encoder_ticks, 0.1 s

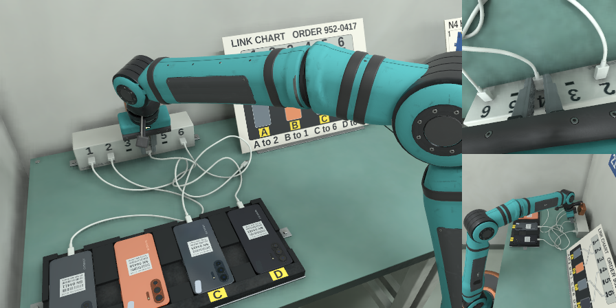R joints -42 19 87 -12 61 43, 705 523 867, 29 2 -96, -5 100 0, 15. Camera -70 547 1433, 75 -23 -62, -30 -95 0
1572,2262,3036,1911,2744,2542,15

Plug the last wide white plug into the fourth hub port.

1576,2267,3029,1906,2737,2540,0
